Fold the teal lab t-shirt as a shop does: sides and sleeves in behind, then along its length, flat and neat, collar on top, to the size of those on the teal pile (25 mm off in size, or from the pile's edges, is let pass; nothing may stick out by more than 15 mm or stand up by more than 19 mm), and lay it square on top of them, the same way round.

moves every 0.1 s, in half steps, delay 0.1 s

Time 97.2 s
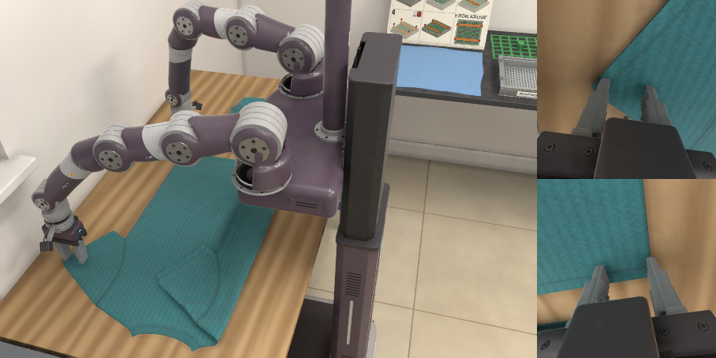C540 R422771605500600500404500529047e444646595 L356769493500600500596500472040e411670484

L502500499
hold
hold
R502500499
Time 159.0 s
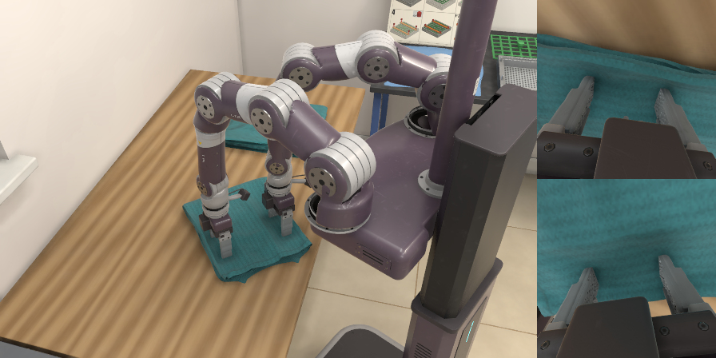C540 R498771520499600500456500590075e513644518 L457769500499600500456500590075e469644489

R528502518501478498500 L544502483500478500500
R528502520501478498500 L546502486498476499500
R528504520500476500500 L549502489498476499500
R525502522500476500500 L550502491498476499500
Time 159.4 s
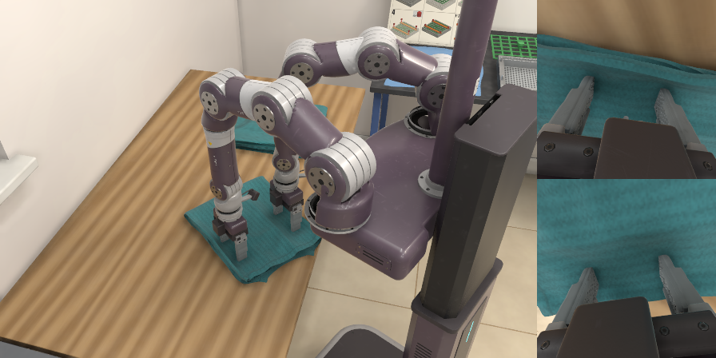C540 R504771524499600500440500580075e514643522 L467769496499600500440499580075e473642492

R527502524501476498500 L550502491499476498500
R525504523501476498500 L552502494499476498500
R524502525500476500500 L551502496501476498500
R522502527500476500500 L551502497501476498500
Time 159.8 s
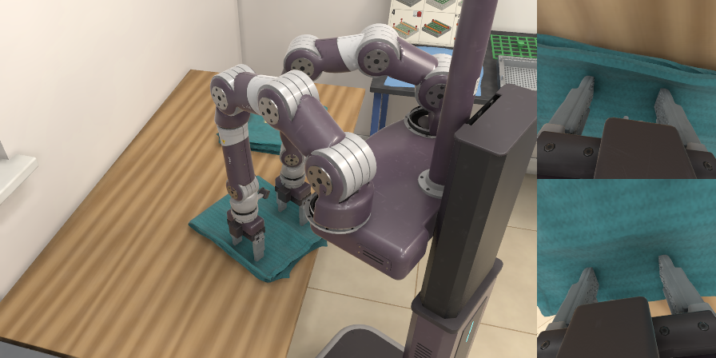C540 R508771528499600500428500569075e515643526 L476769495499600500428499569075e477642494

R520502526501476498500 L549502501500476500500
R517502528501476498500 L549502503498478499500
R515502527501478498500 L548502505499478498500
R513502527501478498500 L546502507501478498500
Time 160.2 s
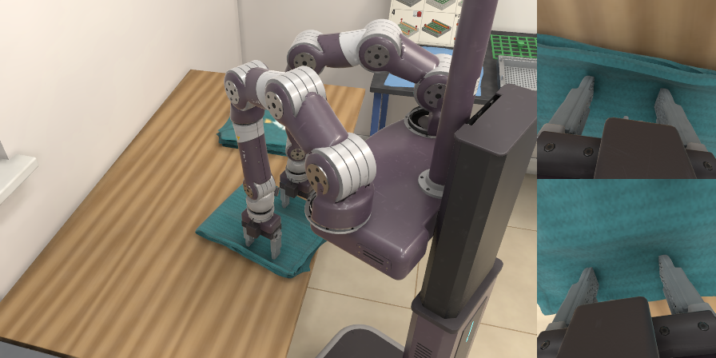C540 R511771534500600499416500555075e518642531 L486769495499600500416499555075e484642498

R511502526500478500500 L544502506501480498500
R510502524502480501500 L542502507501480498500
R510502524502482499500 L539502509501482498500
R508500523501484498500 L535502510500484500500
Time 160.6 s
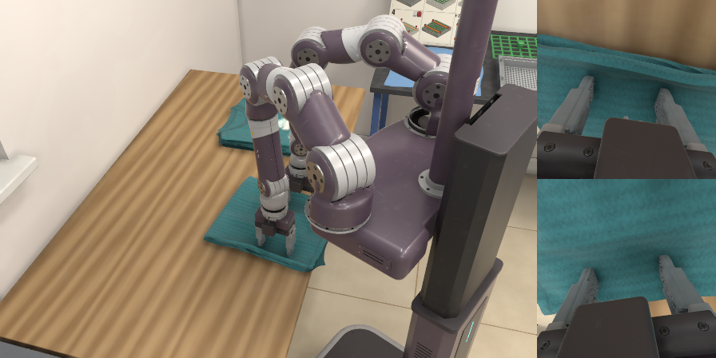C540 R514771539500600500408500539075e522642536 L495769497499600500408499540075e493642503

R507502521500484500500 L532502511500484500500
R505502520500486500500 L528502512501486498500
R503502518501488498500 L525502509501490498500
L515502506501494498500
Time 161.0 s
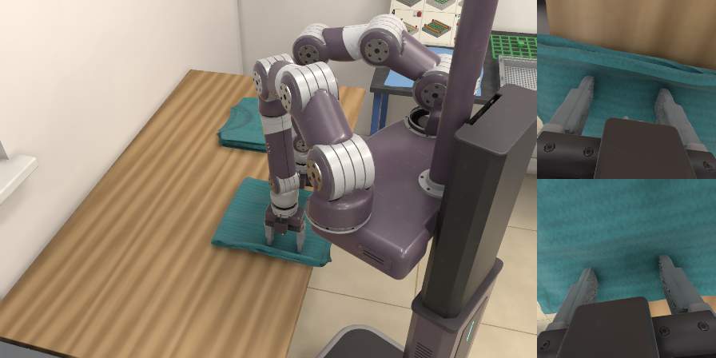C540 R515771543500600499404500529075e521642540 L501769499499600500405499530075e499642505

hold
R499502502502500501500
hold
hold
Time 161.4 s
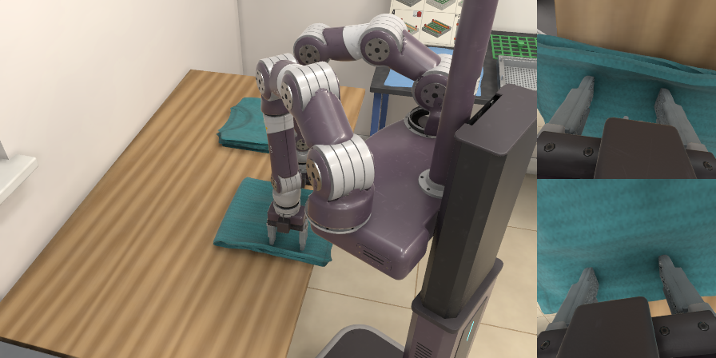C540 R515771543500600500404500528075e522643540 L502769499500600500404500529075e500642506

hold
R500502500e517506492 Le513500468
Re519506493 Le527502433
hold
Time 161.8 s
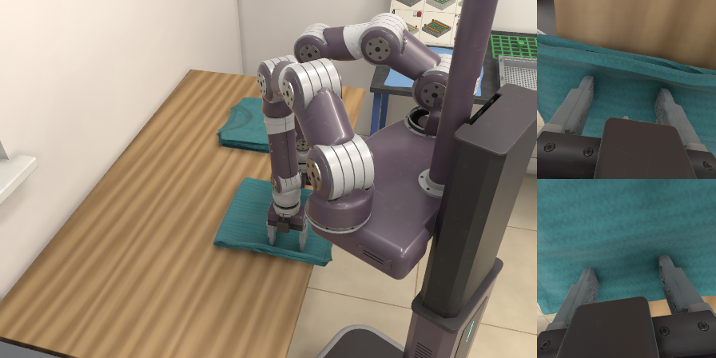C540 R515771544500600500404500528075e522643540 L502769500500600500404500529075e502642499

hold
L500502500498500499500
hold
L502502501
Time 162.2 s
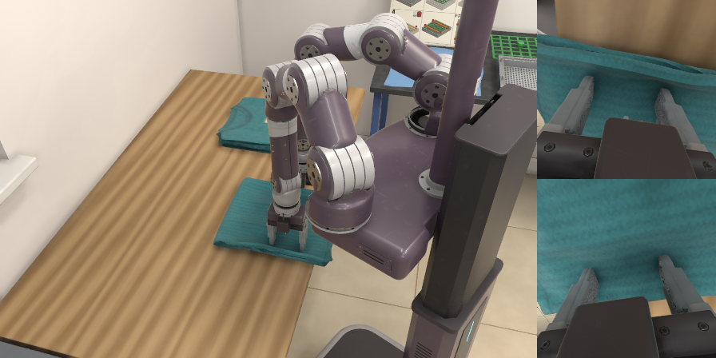C540 R515771544500600500404500528075e523643540 L501769499500600500404500528075e503642497

hold
hold
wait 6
R502478501 L502478501
R502456501500502500500 L500454500
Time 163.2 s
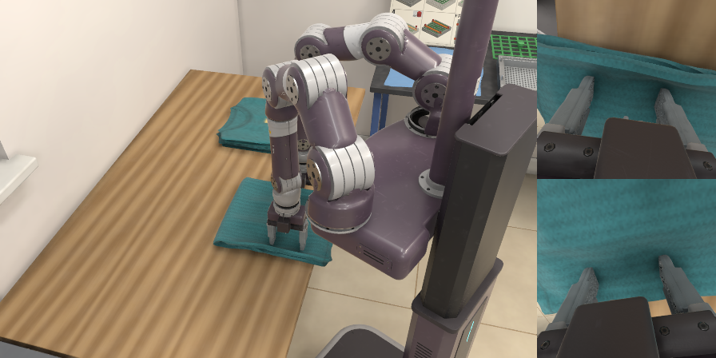C540 R515770543500600500404500528075e523641540 L502768499500600500404500528075e503640497

R499450502501504502500 L499450502501504502500
R499454504504506507500e518460497 L496456505505506505500
R498466506508510515500 L492466508509510513500
R493476509515514521500 L484476512513514522500
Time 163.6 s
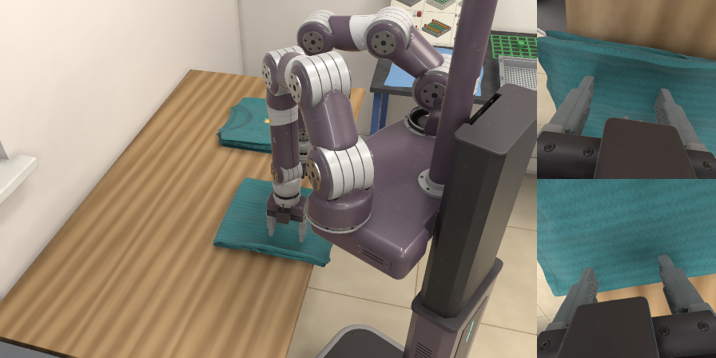C540 R514760545496600501405495532075e528632538 L501758500497600503405496531075e504631497

R493480510518516526500 L478480513515516529500
R492480514517516528500 L473480515515516529500
R489482516517516530500 L467482520517518530500
R489482516517518530500 L462484525519518530500
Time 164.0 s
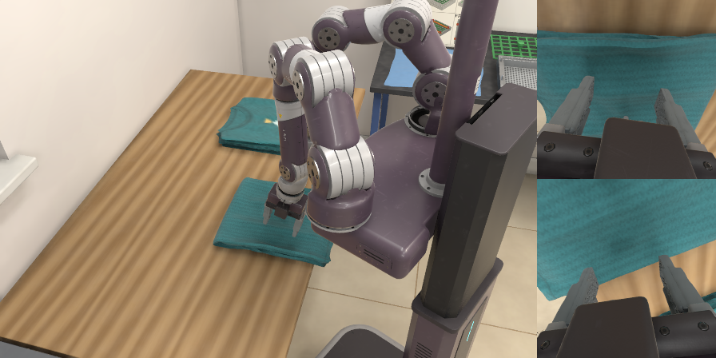C540 R512756547479597513412476540075e533630535 L496754503480597513411477540075e507629498

R489484518517518528500 L455484527517518530500
R488486520517518528500 L453486526516516531500
R489490518517516528500 L451488528517516530500
R489490518515516527500 L450490530515516527500
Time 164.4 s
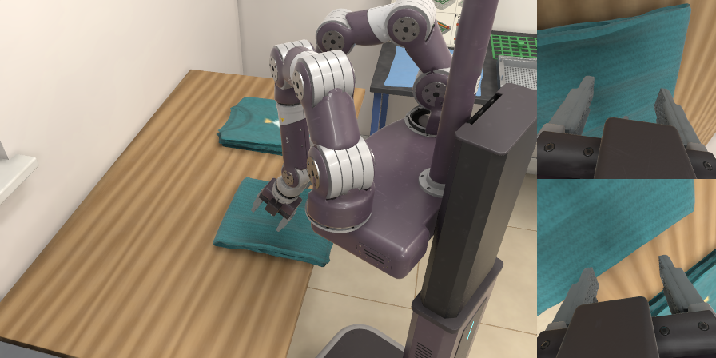C540 R510753551462588529425452546075e534632533 L487751508462588528425453546075e507632498

R489492518514514525500 L453492528514514525500
R491494516513512520500 L455492527514512523500
R492494512512510518500 L460494524511510520500
R495494511508508515500 L468496518508508515500
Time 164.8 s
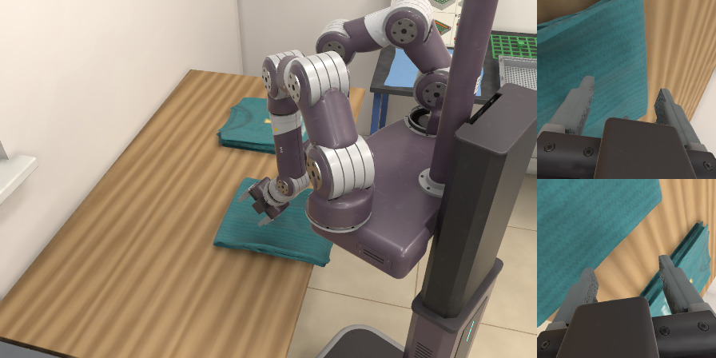C540 R507751555450575543442434548075e534638530 L475749515450575543442434548075e501638496

R498496506504506507500 L483496510506506508500
R500498500503502503500 L495498503
R501500498
R502500499500500500500
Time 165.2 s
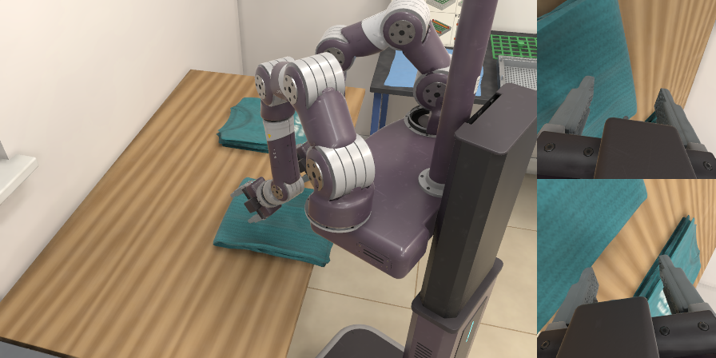C540 R506751556447571547447429547075e534640529 L471749518448571547447430548075e500639496

hold
B496497504
L502498499 B488491510
B480484517
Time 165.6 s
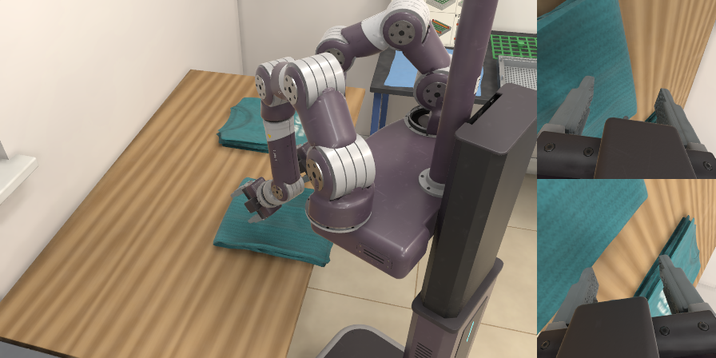C540 R506751556447571547447430547075e534640529 L472749517448571546447430548075e500639495

B472479523
B465473529
B460468535
B456464539
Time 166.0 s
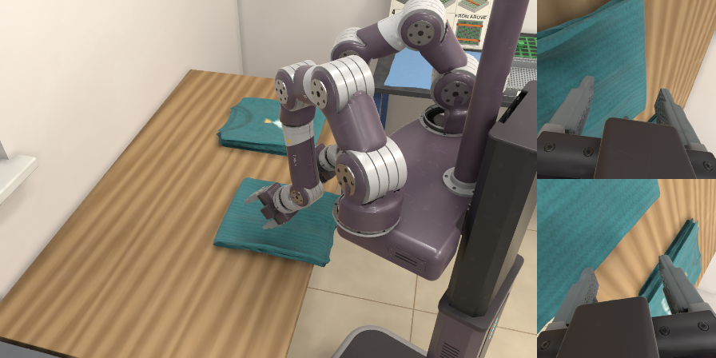C540 R517751549444571543443429543075e549640525 L486749508444571542443430543075e519639488

B451461542
B448459544
B448458545
B448458545
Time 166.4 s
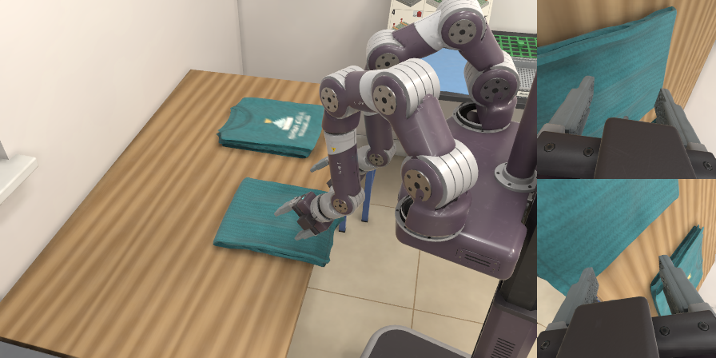C540 R531751542439571536439430536075e564640522 L505749498440571536439430536075e537639482

B449459544
B452461541
B456465538
B461469534
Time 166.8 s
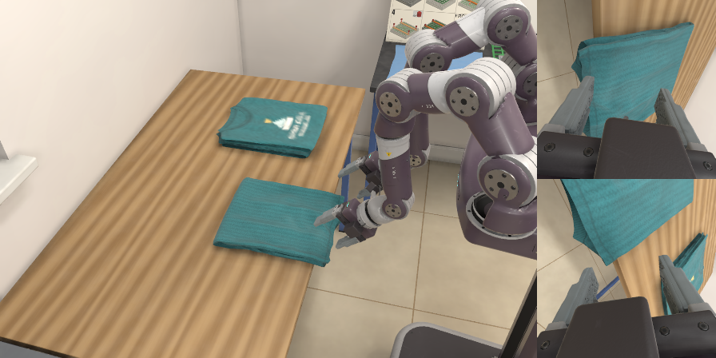C540 R550751536435571528435429528075e585640520 L530749488435571527435430528075e563639477

B468474528
B475480521
B482487515
B491493508
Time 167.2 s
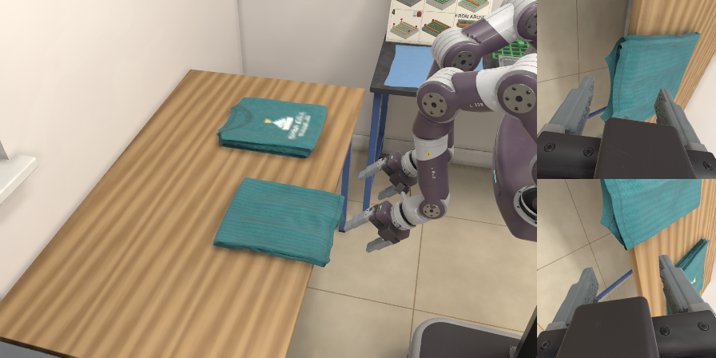C540 R563751534433571522433429522075e598640520 L547749484433571521432430522075e581639476

hold
hold
hold
hold
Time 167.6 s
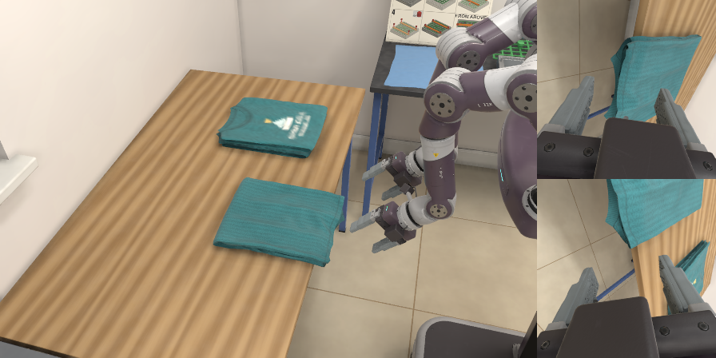C540 R564751533433571521432429521075e601640521 L549749484433571520432430521075e584639476

hold
R502506499502500509519 L502504499502500509519
R497516497506500516500 L499514498506500516500
R494522498508500523500 L494522498508500523500
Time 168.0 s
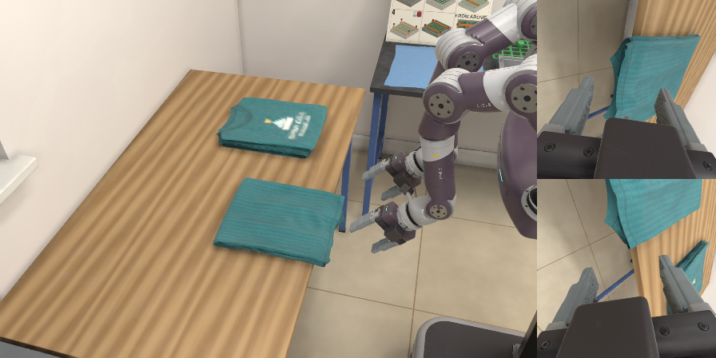C540 R564752533430568521435427520093e601644519 L549750484430568521435427521094e584644476

R494526498509500527500 L495526496509500527500
R494528498510498532500 L497528497510498532500
R496530499511498534500 L498532499511498534500
R496532499511500536500 L498532499511500536500
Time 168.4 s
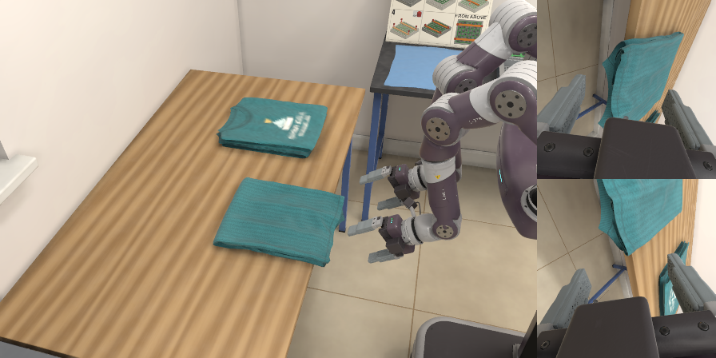C540 R562757533419553525449415515094e601657517 L547755483419554524449416516094e586657477

R494534498511500536500 L496532499511500536500
R489532501511500536500 L492532500513500537500
R484530504511498536500 L487530503511500536500
R482528505510500532500 L482528505509500534500
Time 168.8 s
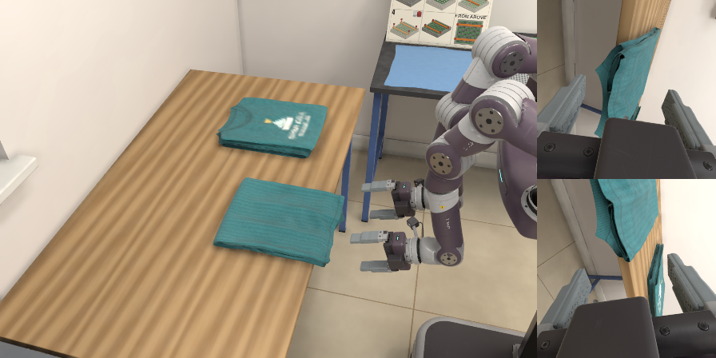C540 R560766533407524528477403507094e608686516 L545764484407524528477403507094e593685474

R481526507509500527500 L479524507508500529500
R482522505508500525500 L482520503508500523500
R484516506505500520500 L487514503507500519500
R493506504504500509500 L493508502
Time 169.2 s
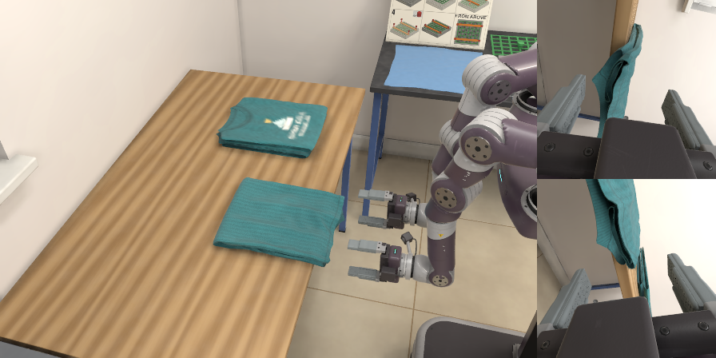C540 R555771535404502529498400501094e614702518 L540769485404503528497400501094e596701469

R500500500
hold
hold
L501498498499500502500
